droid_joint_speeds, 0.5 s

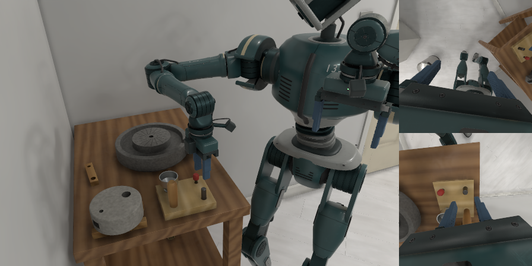R joints 82 50 -85 119 -95 92 -87, 388 -181 131, 0 0 -100, 41 91 0, 41. L joints 108 45 -71 122 -61 108 -96, 316 156 332, 0 0 -100, 0 -100 0, 110. Torso joints 433. Base. Camera 957 278 666, -68 -55 -49, -62 78 -3

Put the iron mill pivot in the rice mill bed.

[-0.16, -0.01, -0.09, -0.01, -0.19, -0.13, 0.25, 0.66, 0.00, 0.00, 0.00, 0.00, 0.00, 0.00, 0.00, 0.00, 0.000, 0.000, 0.000, 0.000]
